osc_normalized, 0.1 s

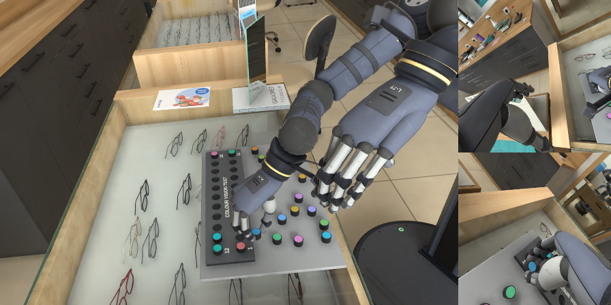R 665 -61 864, 1 0 -100, 100 -4 1, 14, tips 15 30 125, 24 59 126, 6 59 126, -10 40 62, -21 40 56. L 600 113 1116, 0 0 -100, -100 0 0, 96, tips 15 12 123, 21 -106 124, 4 -106 125, -13 -107 122, -28 -104 102. Base. Camera 886 356 1435, -32 -73 -61, -88 46 -9

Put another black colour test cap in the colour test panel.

[0.040, -0.120, 0.000, 0.001, 0.001, -0.031, 1.00, 0.000, 0.000, 0.000, 0.000, 0.000, 0.000, 0.000, 0.000, 0.000, 0.000, 0.000, 0.000, 0.000, 0.000, 0.000, 0.000, 0.000, 0.000, 0.000, 0.000, 0.000, -1.00, 0.000, 0.000, 0.000, 0.000, 0.000, 0.000, 0.000, 0.000, 0.000, 0.000, 0.000, 0.000, 0.000, 0.000, 0.000, 0.000, 0.000, 0.000]
